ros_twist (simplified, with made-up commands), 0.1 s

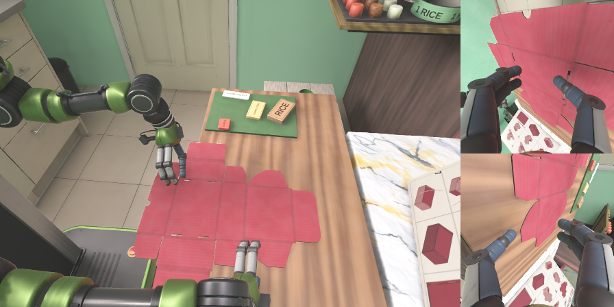R 631 -67 62, 18 78 -60, -16 62 76, 66, tips 0 -43 145, 12 40 147, -12 40 147. L 414 160 61, 21 -63 -75, 21 78 -59, 51, tips 0 35 145, 12 -33 147, -12 -33 147. Base. Camera 599 -277 663, -5 66 -75, 100 7 -1

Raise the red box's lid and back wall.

right_twist: {linear: {x: 0.086, y: 0.024, z: -0.045}, angular: {x: 0.20, y: 0.13, z: 0.05}}
right_gripper: {position: 0.066}
right_thumb: {thumb_x: 0.000, thumb_y: 0.000, thumb_z: 0.000}
right_index: {index_x: 0.000, index_y: 0.000, index_z: 0.000}
right_middle: {middle_x: 0.000, middle_y: 0.000, middle_z: 0.000}
left_twist: {linear: {x: -0.050, y: -0.083, z: -0.081}, angular: {x: -0.04, y: 0.03, z: -0.02}}
left_gripper: {position: 0.050}
left_thumb: {thumb_x: 0.000, thumb_y: 0.000, thumb_z: 0.000}
left_index: {index_x: 0.000, index_y: 0.000, index_z: 0.000}
left_middle: {middle_x: 0.000, middle_y: 0.000, middle_z: 0.000}
cmd_vel: {linear: {x: 0.000, y: 0.000}, angular: {z: 0.00}}
